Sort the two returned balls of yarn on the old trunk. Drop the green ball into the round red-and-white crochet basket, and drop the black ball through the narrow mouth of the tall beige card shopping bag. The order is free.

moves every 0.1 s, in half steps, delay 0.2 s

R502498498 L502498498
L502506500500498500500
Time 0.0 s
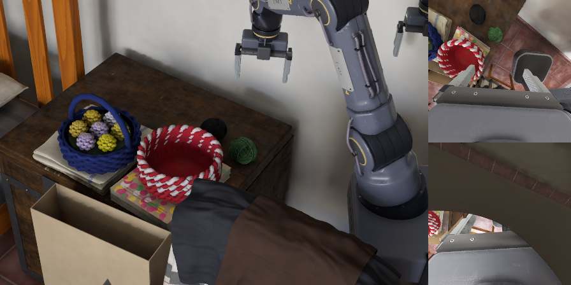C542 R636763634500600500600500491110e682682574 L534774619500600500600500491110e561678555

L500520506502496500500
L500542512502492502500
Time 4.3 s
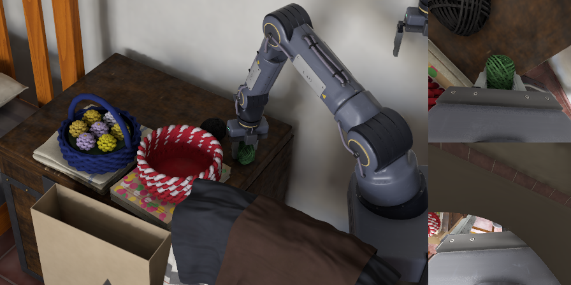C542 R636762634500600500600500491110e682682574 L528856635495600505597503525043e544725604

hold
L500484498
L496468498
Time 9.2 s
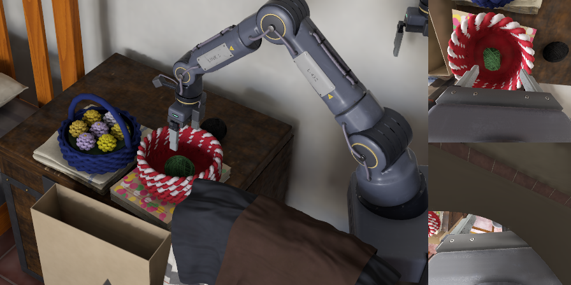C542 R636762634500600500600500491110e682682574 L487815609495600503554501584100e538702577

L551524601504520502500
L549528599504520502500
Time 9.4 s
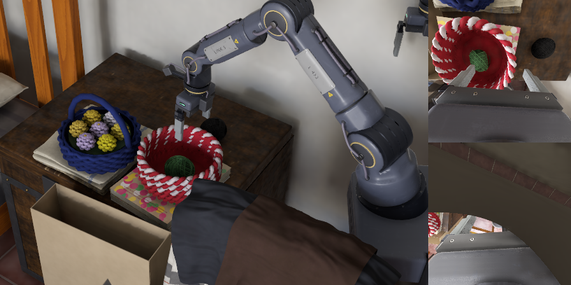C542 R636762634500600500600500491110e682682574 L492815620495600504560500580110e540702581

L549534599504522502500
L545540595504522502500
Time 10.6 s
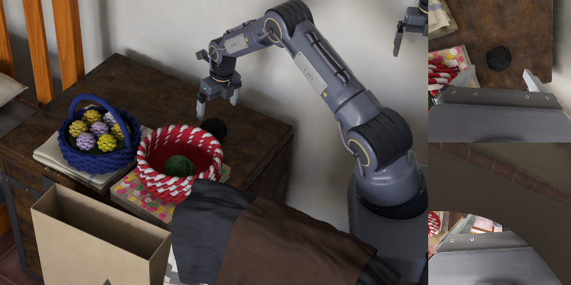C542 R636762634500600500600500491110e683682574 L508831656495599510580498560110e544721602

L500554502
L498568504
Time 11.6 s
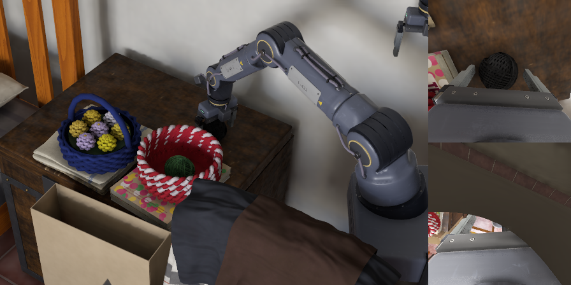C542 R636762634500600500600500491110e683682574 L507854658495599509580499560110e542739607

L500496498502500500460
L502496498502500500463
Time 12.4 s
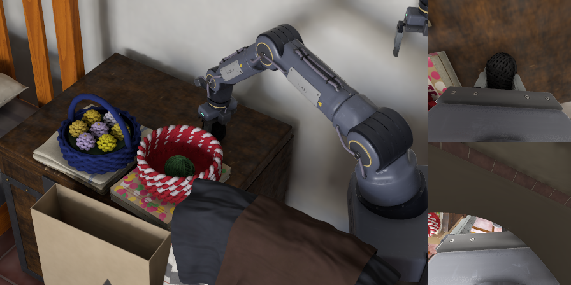C542 R636762634500600500600500491110e683682574 L507856658495599510580498560042e542741607

hold
L504484496
L506468492
L512442486500494500500
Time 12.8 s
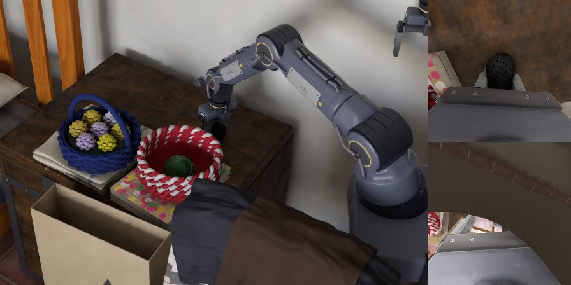C542 R636762634500600500600500491110e683682574 L507856658495599510580498560041e542740607

L517428478500486500500
L523420471500480500500
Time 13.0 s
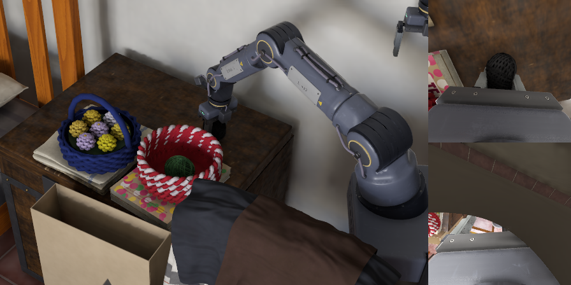C542 R636762634500600500600500491110e683682574 L507853657495599510580498560041e542738607

L525422467500476500500
L521438471498478500500
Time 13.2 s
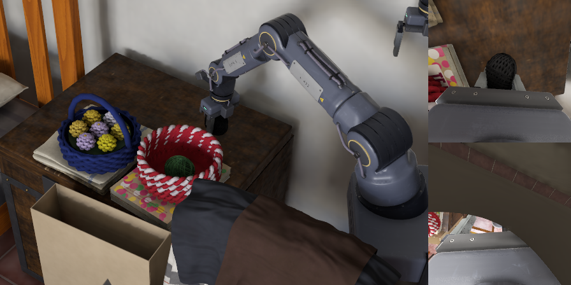C542 R636762634500600500600500491110e683682574 L509846655494599510577498564041e543731606

L515460480498484498500
L510480488
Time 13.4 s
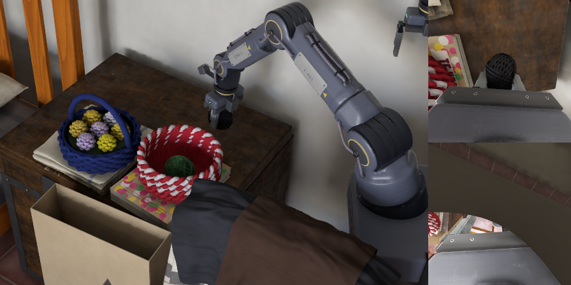C542 R636762634500600500600500491110e683682574 L512837652493599509570498571041e547719603

L504492494500498500500
hold
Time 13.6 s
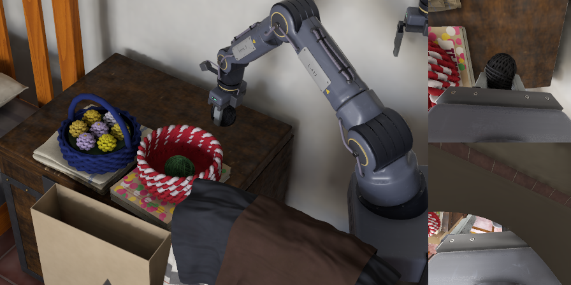C542 R636762634500600500600500491110e682682574 L513834650493599508567498574041e548718603

hold
L494486490500496500500
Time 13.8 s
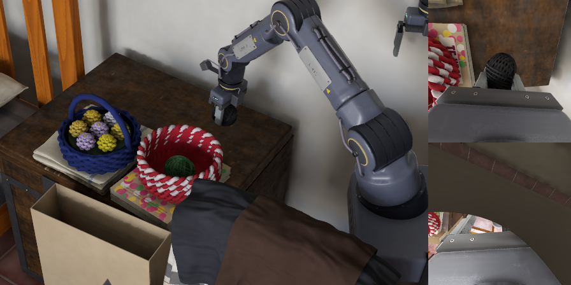C542 R636762634500600500600500491110e682682574 L513834650493599508566498575041e548717602

L487472480500490500500
L477452463500482500500
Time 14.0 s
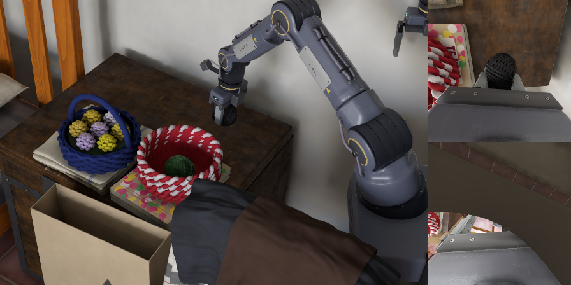C542 R636762634500600500600500491110e683682574 L513833650493599508566498575041e548716602

L471440449500476500500
L458428435500468500500
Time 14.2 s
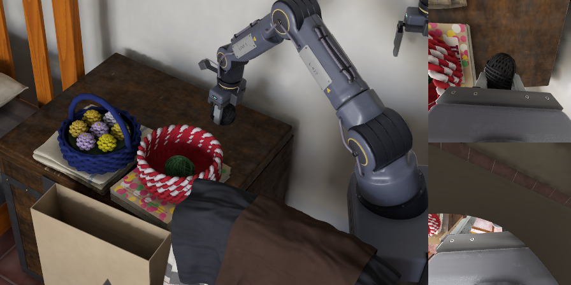C542 R636762634500600500600500491110e683682574 L512831648493599508564499577041e548715601

L454428427498464498500
L448430419498462498500
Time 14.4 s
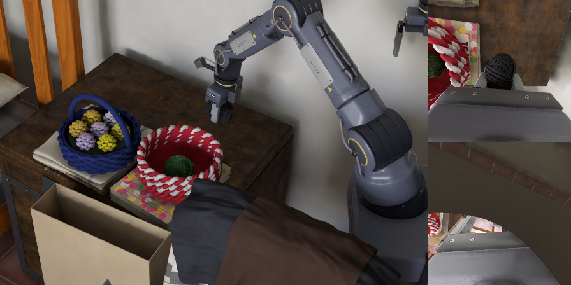C542 R636762634500600500600500491110e683682574 L508824642492599507555498583041e548707595

L446434413500462498500
L443444410500462500500
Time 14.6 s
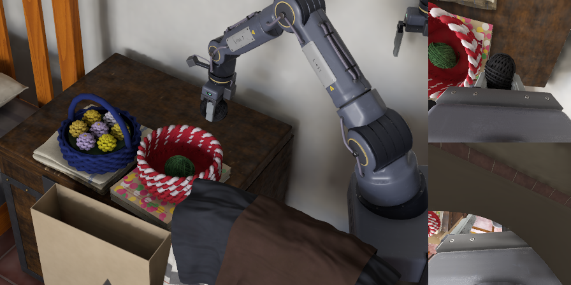C542 R636762634500600500600500491110e682682574 L503817634492600505544499590041e548702590

L442452412498462500500
L437462406498460498500
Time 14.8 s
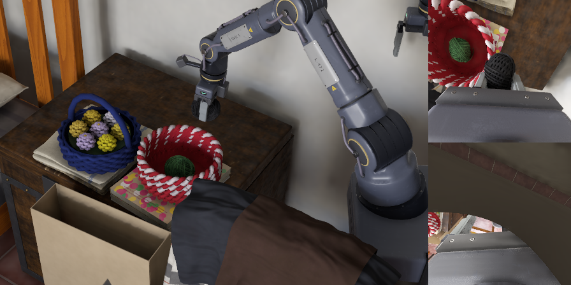C542 R636762634500600500600500491110e682682574 L498812628492600505534498594041e548700587

L435470404498460498500
L435482402498460500500
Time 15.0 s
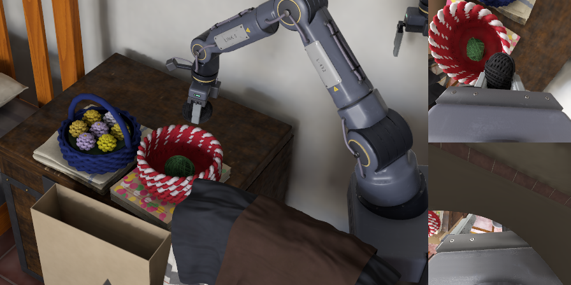C542 R636762634500600500600500491110e682682574 L492807619491600503521499598041e547698583

L433488404500460500500
L433498404500462500500
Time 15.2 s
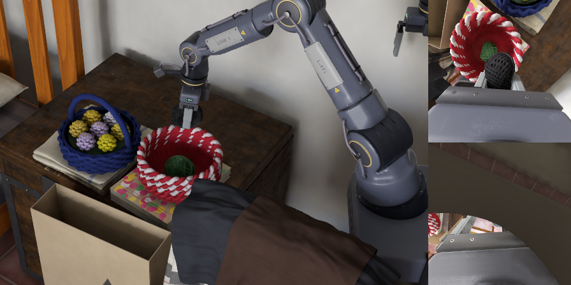C542 R636762634500600500600500491110e683682574 L486804609492600501507499600041e545697579

L433506402498462500500
L437516406498464500500
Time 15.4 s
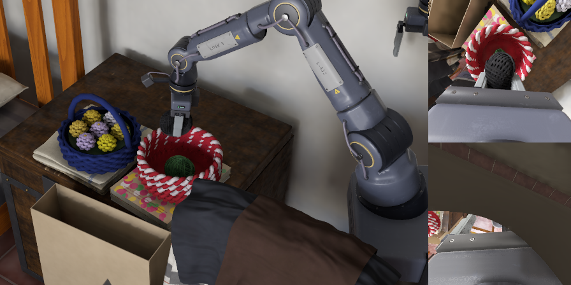C542 R636762634500600500600500491110e683682574 L479803599492600500493499600041e543697577

L435522406500464500500
L435526406500466500500
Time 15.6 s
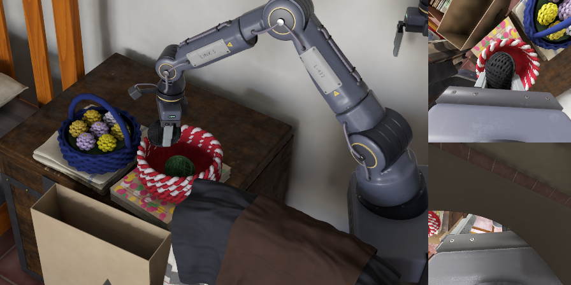C542 R636762634500600500600500491110e683682574 L472803589492600499480500598041e539700575

L435530406500466500500
L440540412500464500500
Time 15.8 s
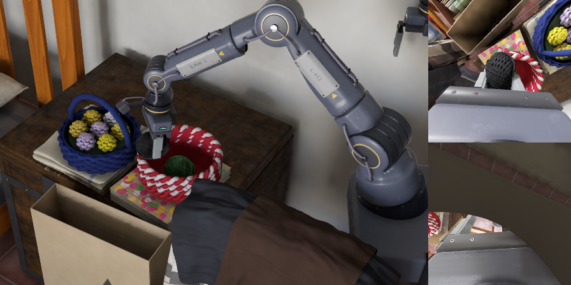C542 R636762634500600500600500491110e683682574 L465806580493600497467500594041e535704574

L444552416498462500500
L454568429498462500500
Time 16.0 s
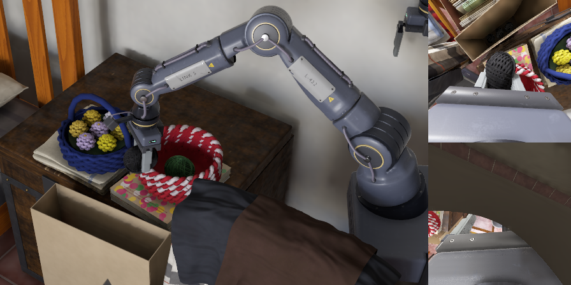C542 R636762634500600500600500491110e683682574 L459809570494600496456500590041e529709571

L462582443500460500500
L477598463500460500500
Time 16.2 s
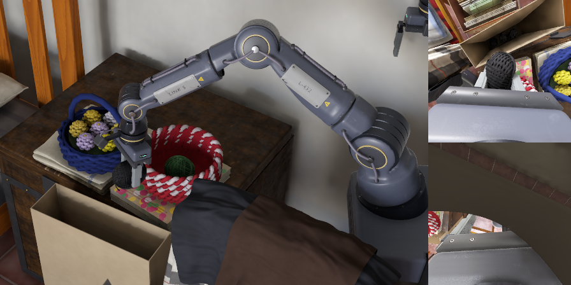C542 R636762634500600500600500491110e683682574 L451816560495600495442501581041e521720568

L487604478500464500500
L496610490498470500500
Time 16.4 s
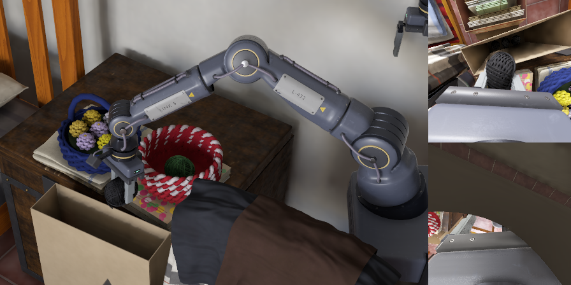C542 R636762634500600500600500491110e683682574 L448823556496600494433502574041e519725567

L500604494498476502500
L502586498500486502500
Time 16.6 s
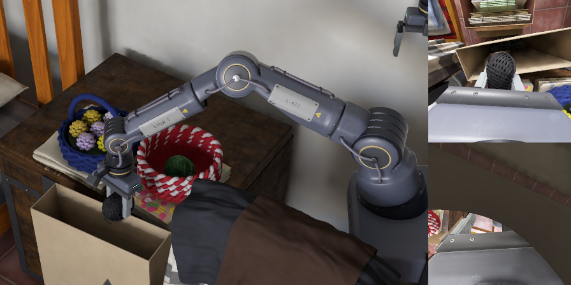C542 R636762634500600500600500491110e683682574 L447837553498600493422502562041e514739566

L502566498500494500540
L500550500500498500540
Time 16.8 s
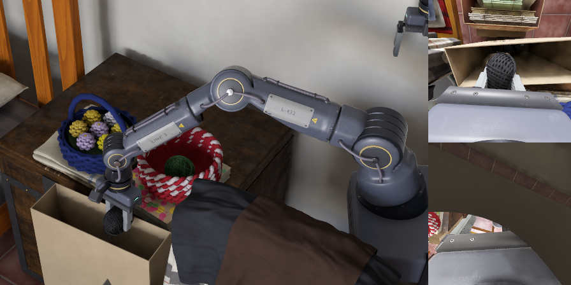C542 R636762634500600500600500491110e683682574 L447847553498600492417503556041e513747566

L502536500500500502540
L502520500502500502539
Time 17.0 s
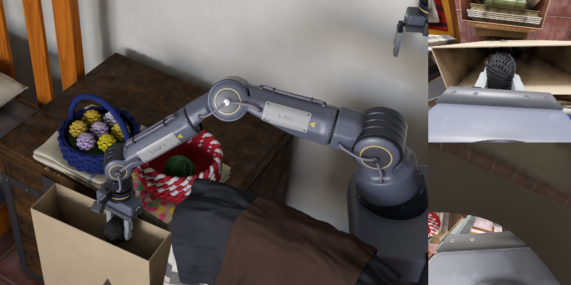C542 R636762634500600500600500491110e683682574 L447852553498600492417503555041e512750565

hold
hold
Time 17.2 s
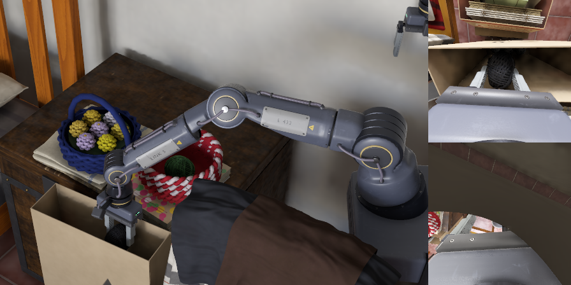C542 R636762634500600500600500491110e683682574 L447857553498600492416503555061e512753565

hold
hold
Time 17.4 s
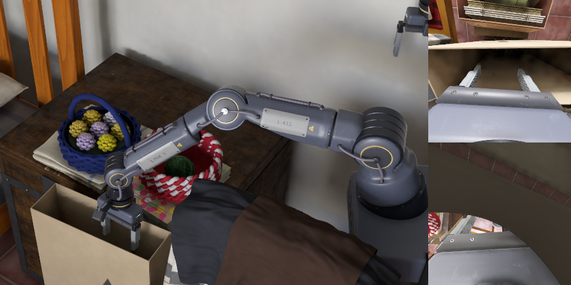C542 R636762634500600500600500491110e683682574 L447858553498600493416502555086e512754565

hold
hold
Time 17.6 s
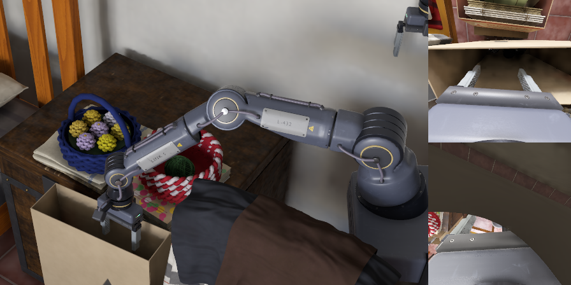C542 R636762634500600500600500491110e683682574 L447858553498600493416502555086e512754565

hold
hold
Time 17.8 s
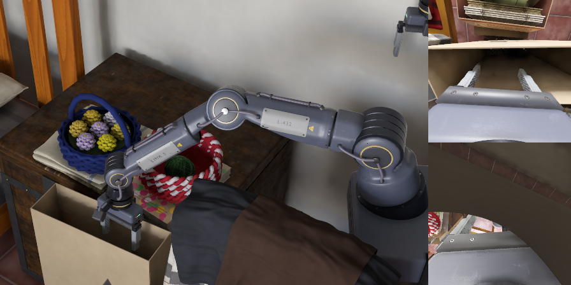C542 R636762634500600500600500491110e683682574 L447858553498600493416502555086e512754565

hold
hold
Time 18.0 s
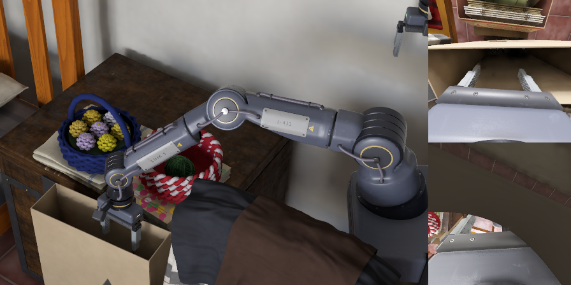C542 R636762634500600500600500491110e683682574 L447858553498600493416502555086e512754565

L502484498
L502468498
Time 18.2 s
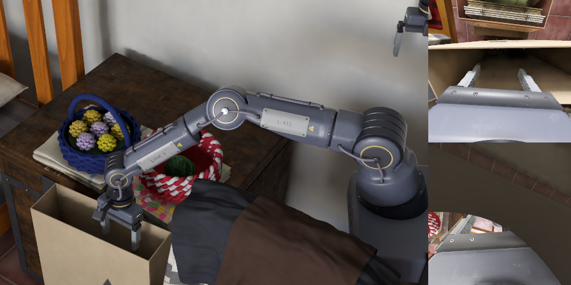C542 R636762634500600500600500491110e683682574 L447858553498600493416502555086e512754565

L500444498
L502426498
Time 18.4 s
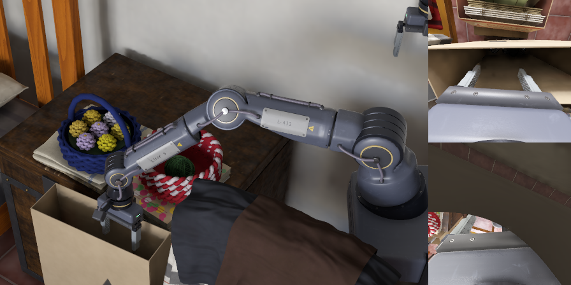C542 R636762634500600500600500491110e683682574 L447857553498600493416502555086e512753565

L504406502
L508398510
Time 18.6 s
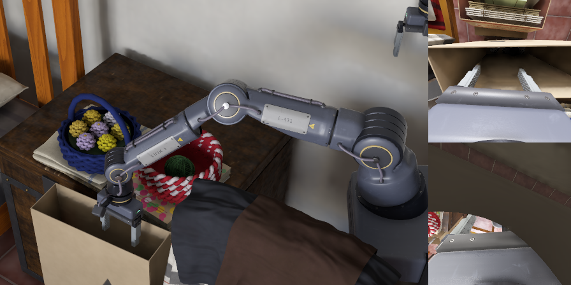C542 R636762634500600500600500491110e683682574 L447852553498600493417502555086e512749565

L517394522
L525398531
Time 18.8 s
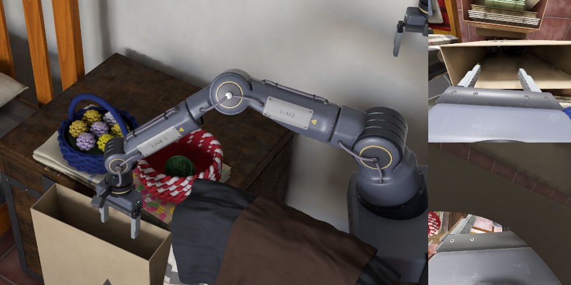C542 R636762634500600500600500491110e683682574 L447843553498600493416502555086e514742566

L527410537
L525428533
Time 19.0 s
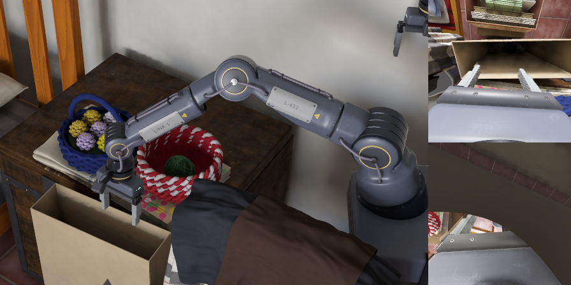C542 R636762634500600500600500491110e683682574 L449830556497600493417502555086e518728569

L519446525
L512464518
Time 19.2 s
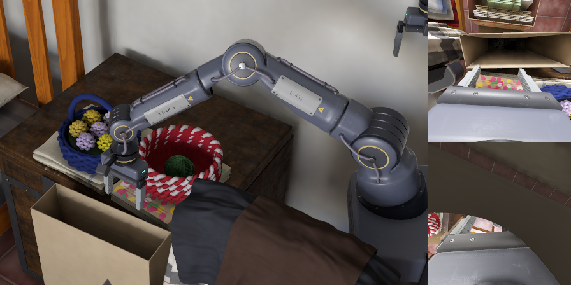C542 R636762634500600500600500491110e683682574 L451823559497600493417502555086e520725570

L508480508
hold
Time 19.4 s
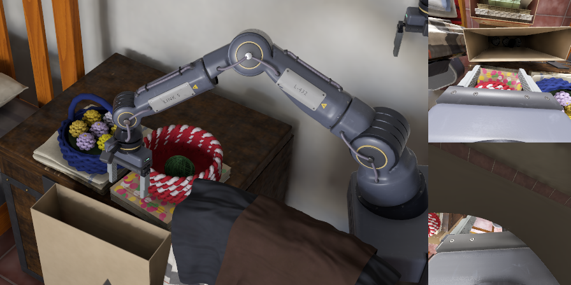C542 R636762634500600500600500491110e683682574 L453817562497600493417502555086e523720572

L502498498
hold
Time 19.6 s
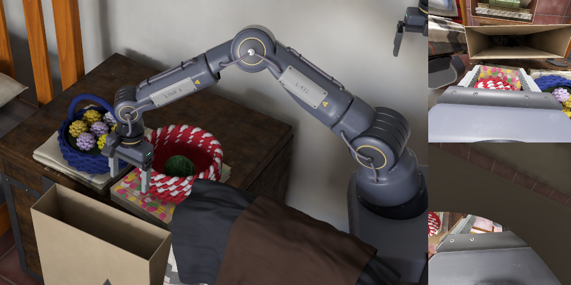C542 R636762634500600500600500491110e683682574 L453815563498600493416502555086e524719572

hold
hold
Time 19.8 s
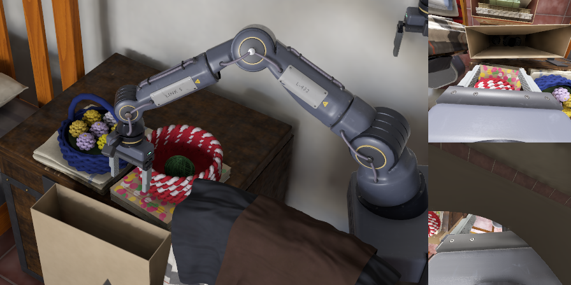C542 R636762634500600500600500491110e683682574 L453815563498600493416502555086e524719572

hold
hold
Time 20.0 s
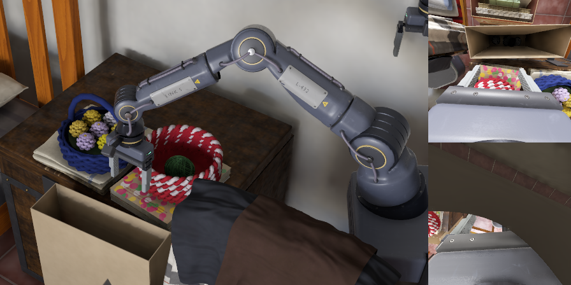C542 R636762634500600500600500491110e683682574 L453815563498600493416502555086e524719572

hold
hold
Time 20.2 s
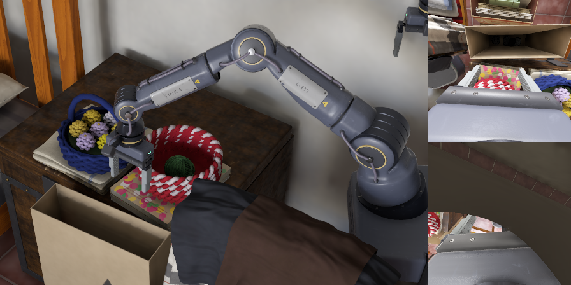C542 R636762634500600500600500491110e683682574 L453815563498600493417502555086e524719572

hold
hold
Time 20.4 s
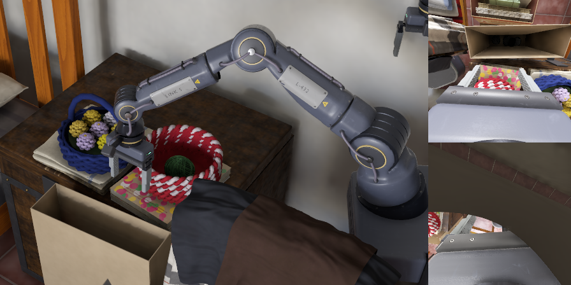C542 R636762634500600500600500491110e683682574 L453815563498600493417502555086e524719572

done
